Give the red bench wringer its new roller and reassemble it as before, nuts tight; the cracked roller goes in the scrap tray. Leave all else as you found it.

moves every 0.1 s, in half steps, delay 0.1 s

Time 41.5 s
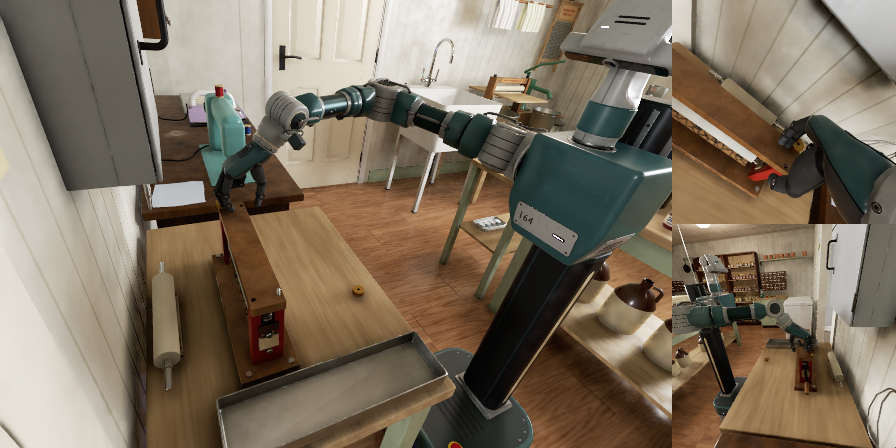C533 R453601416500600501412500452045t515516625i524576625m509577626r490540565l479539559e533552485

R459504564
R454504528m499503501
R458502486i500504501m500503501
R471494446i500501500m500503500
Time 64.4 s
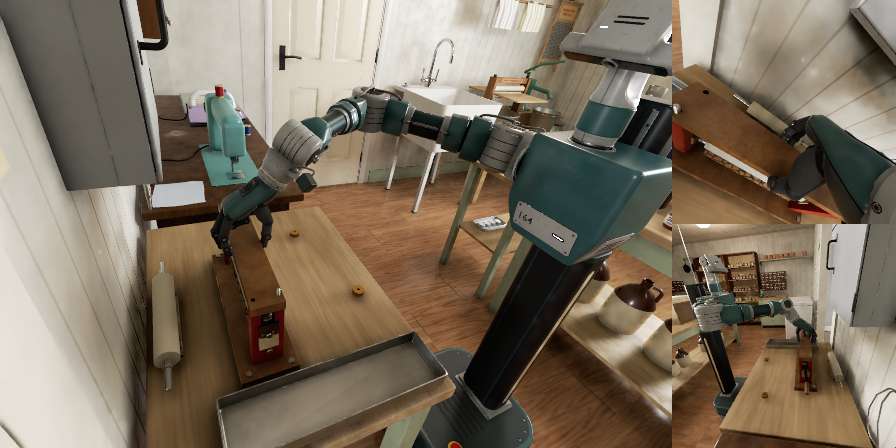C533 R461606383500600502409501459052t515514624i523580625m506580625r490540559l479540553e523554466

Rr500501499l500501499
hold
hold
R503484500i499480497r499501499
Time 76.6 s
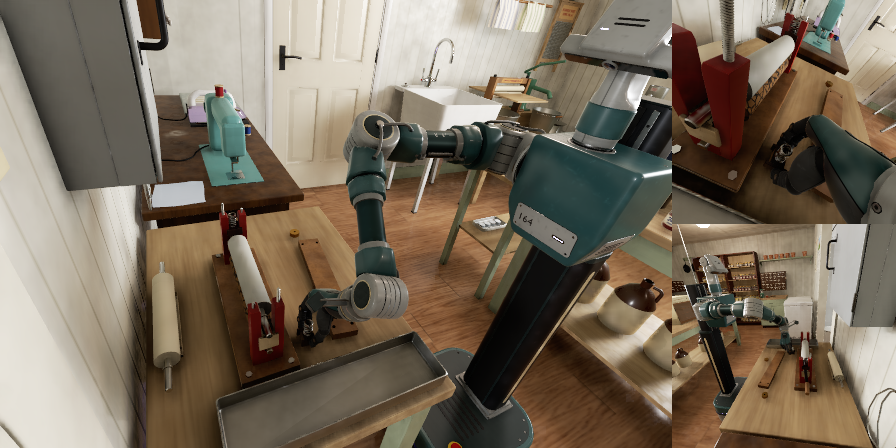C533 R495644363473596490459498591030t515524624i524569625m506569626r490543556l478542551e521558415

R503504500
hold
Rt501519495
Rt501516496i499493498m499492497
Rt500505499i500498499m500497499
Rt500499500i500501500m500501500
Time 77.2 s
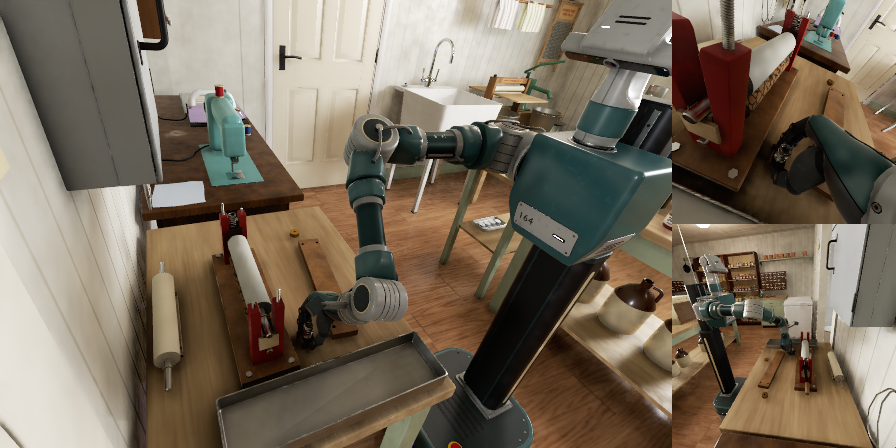C533 R495645363473596490459498591030t515524624i524569625m507569626r490543556l478542551e521559414

Rt500499500i500501500m500501500
Rt500498500i500502500m500502500
Rt500498500i500502500m500502500
Rt500497500i500503500m500503500
R503496500i500502500m500503500r500499501l500499501
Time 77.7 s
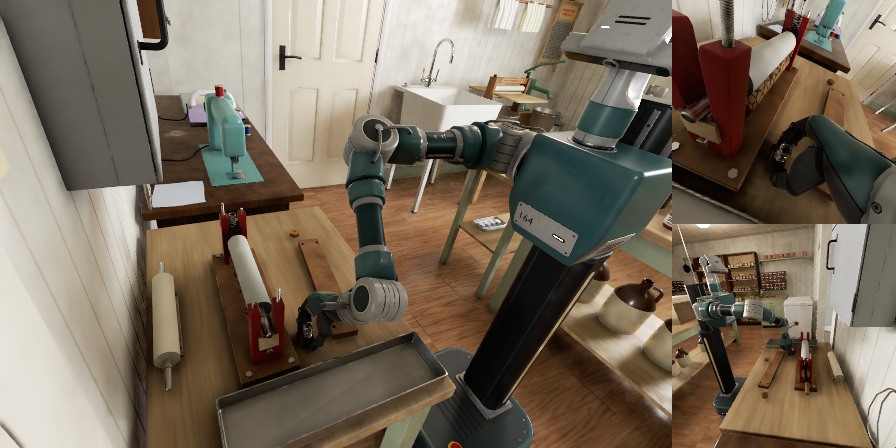C533 R495645363473596490459498591035t515521624i524572625m507572626r490543556l478542551e521560414

R504492501t500499500r500499502l500500503
R509476502r500498506l500499503
R512458504r500499504l501498506
R512450507r501497504l501499503
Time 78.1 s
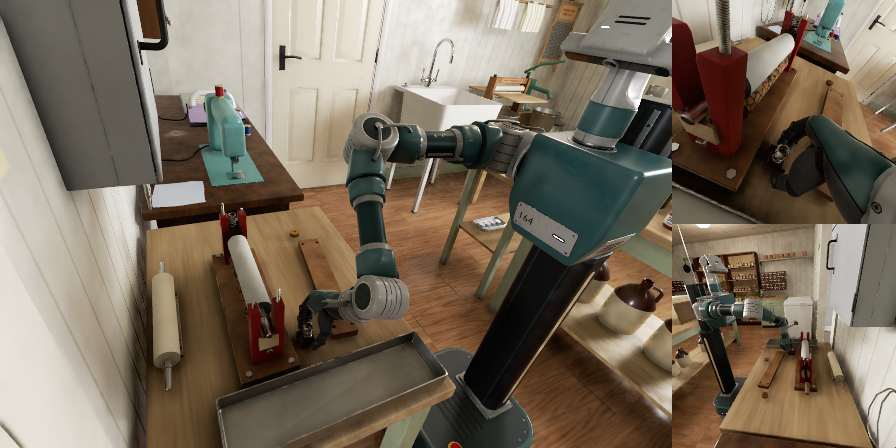C533 R496643363473596490459498591040t515519624i524574625m507574626r490542559l478541553e520558415

R509448512i500501501r500498503l500500503
R494440528r500499503l500500502
R479432544
R466432559r500500502
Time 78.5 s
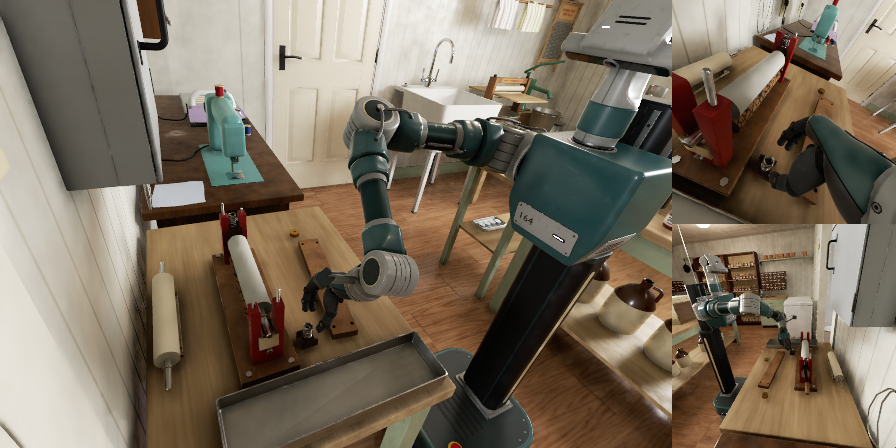C533 R497631367473596490459498591040t515519624i524575626m507575626r490539564l478540558e520550421

R455436566r500501501l501500501
R448442569r500501501
R444446571r500501501
R443450572
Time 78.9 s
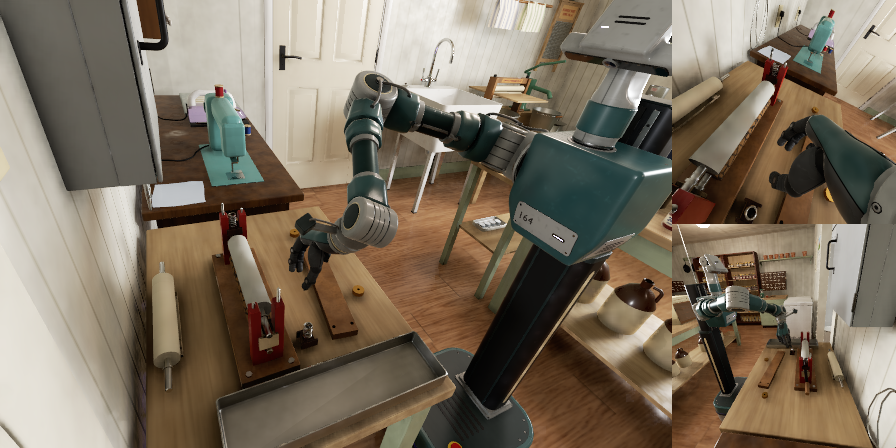C533 R487618381474596490459499591040t515519624i524575626m507575626r490540565l479540559e520542437

R442454574l500499500
R439458574e515482564
R438462573
R436466572
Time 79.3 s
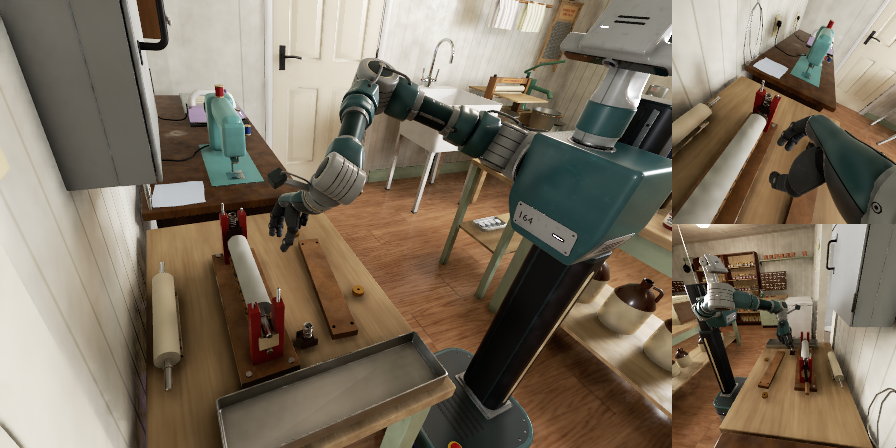C533 R474608398474596490459499591040t515519624i524575626m507575626r490540566l479539560e523537453

R435470574500500500500
R436478569
R442488561
R457502540502500501500
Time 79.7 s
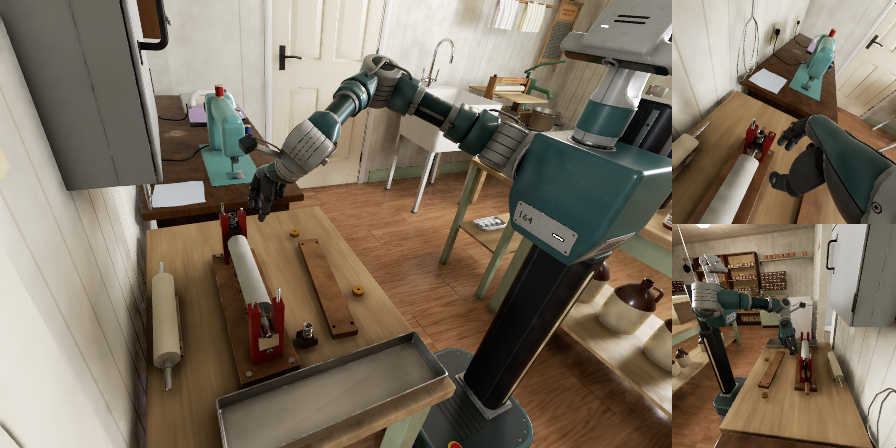C533 R460602414475596490459499591040t515519624i524575626m507575626r490540566l479539559e525537464

R474512521
R490510507
R499504502
hold
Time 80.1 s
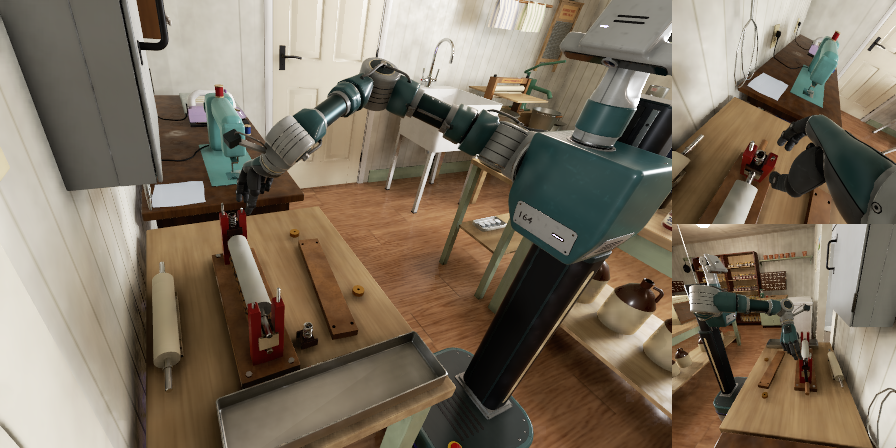C533 R453603421475596490459499591040t515519624i524575626m507575626r490540566l479539559e526539466

hold
hold
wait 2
R490518493
R480542487
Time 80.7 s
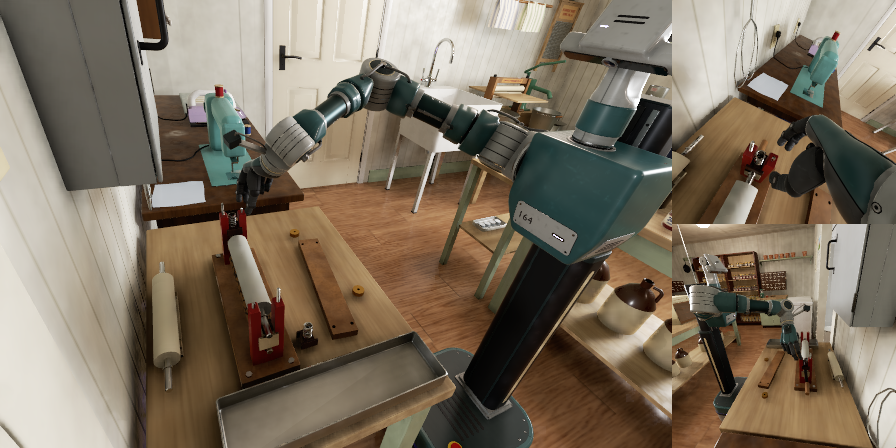C533 R452604420475596490459499591040t515519624i524575626m507575626r490540566l479539559e526539466

R478556486
R483554490500498500500
R490542493
R496528495500500500500t500503500i500495500m500497500
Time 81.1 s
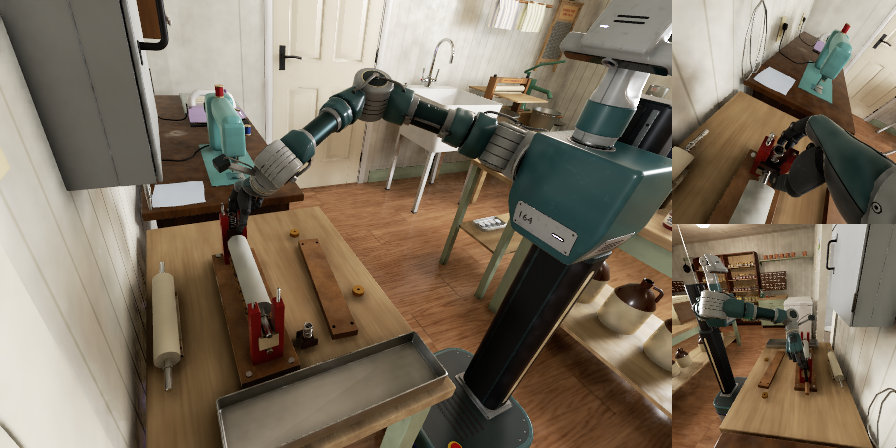C533 R447616418475596490458499591040t515519624i524575626m507575626r490540566l479539559e522544460

R500514497t500505500i500493500m500494500
Rt500505500i500493499
Rt500505500i500497499m500495500
Rt501500500m500494500
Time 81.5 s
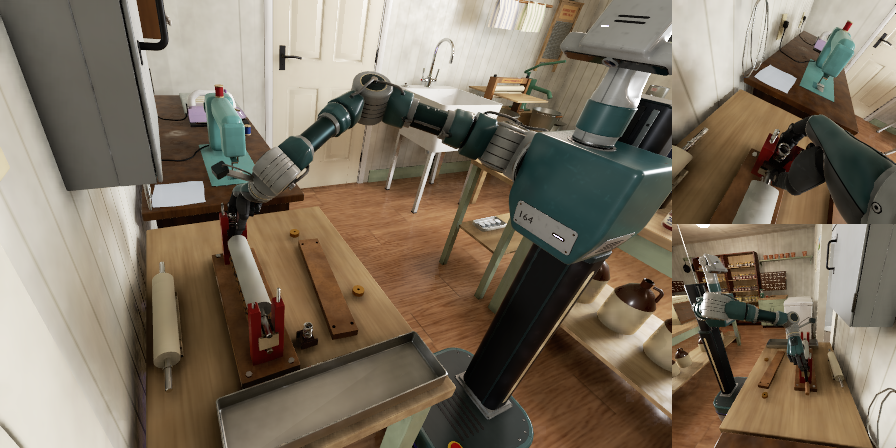C533 R447618418475596491459498591033t515522625i524570626m507572626r490540566l479539559e522546459

hold
Ri499499500m500494500
R504504495m499493499
R504504495
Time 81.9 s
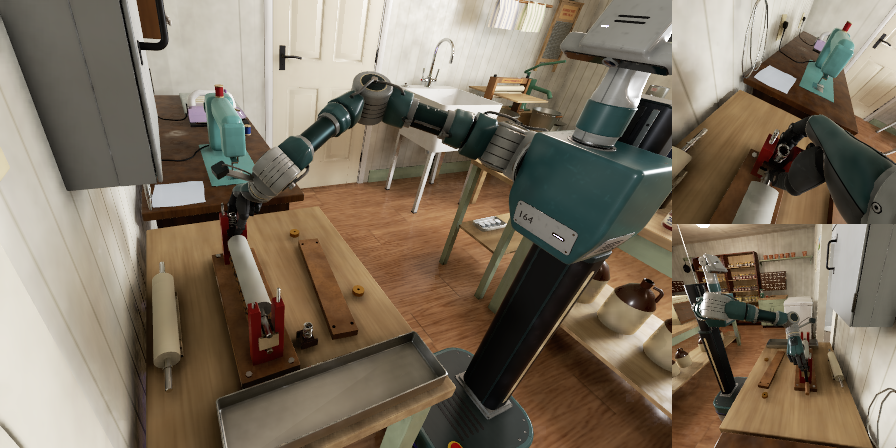C533 R447618419475596491459498591034t515521625i524570626m507571626r490540566l479539559e522546459

Rm500493499
Rt500506499i500497499m500497499
R504498495t501516496i499492498m500493497r500500498l500501498
R504484495t502525493i499488497m499488495r500500497l501500497e503488500
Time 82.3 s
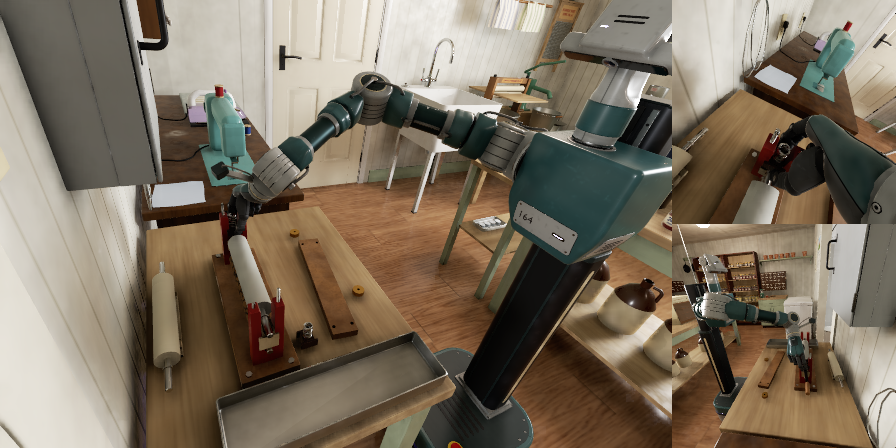C533 R447618418475596491459498591031t515522625i524569625m507569626r490540566l479539559e522546458

R505462496t502526492i499486496m499486495r500500497l501501497
R505434496r500500497l501501497
R505418496r500500497
R505416496r500500497l500500498
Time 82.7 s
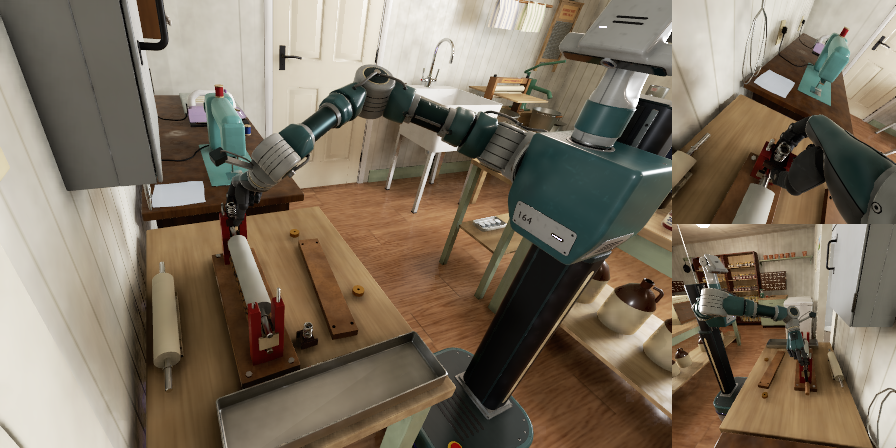C533 R447609418475596491459498591029t515525624i524569625m506569625r490540562l479540555e523542459

R505422496r500500497l500500498
R510438503
R520456510r500501497l500501498
R535482516
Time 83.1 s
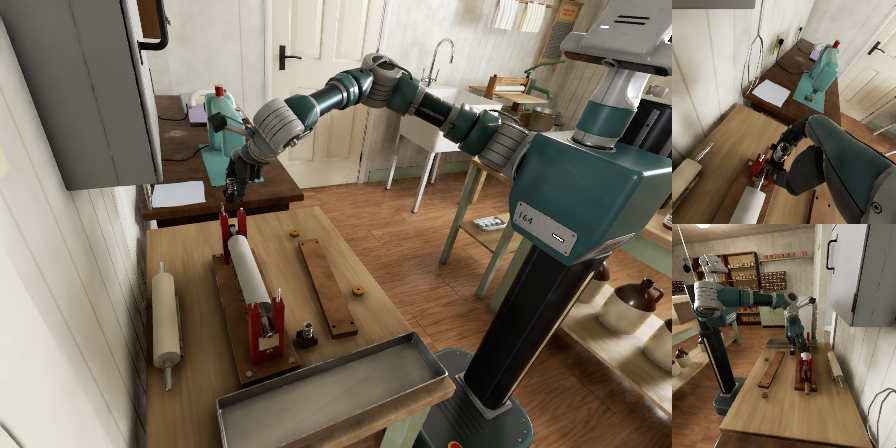C533 R448594418476596490459499591029t515524624i524568625m506569625r490540559l479540553e525536461

R547508520
R552542524r500501499l500501499
R555570524e510520537
R550588523e504532531
